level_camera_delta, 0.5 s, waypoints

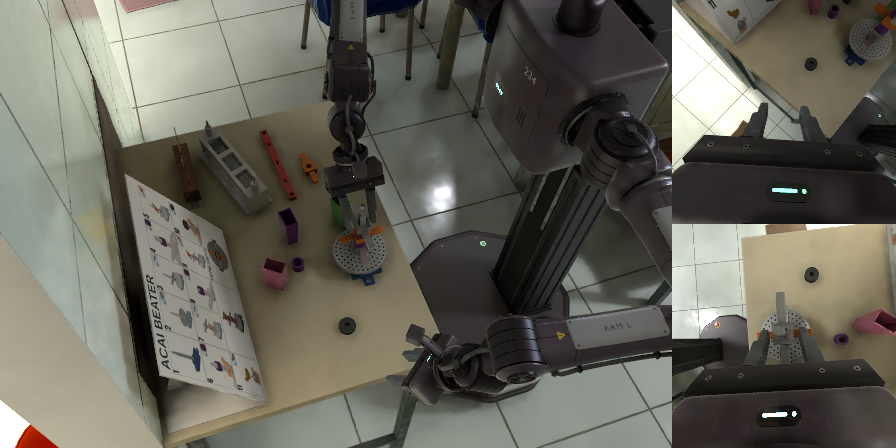R 54 1097 760, 15 86 -48, -95 0 -30, 42. L 119 1081 434, -47 82 33, 57 0 82, 44. Base. Camera 1240, 0 83 56, 100 0 0

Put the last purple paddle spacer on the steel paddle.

R476471566502518500500 L430533607493473488500 B500500500
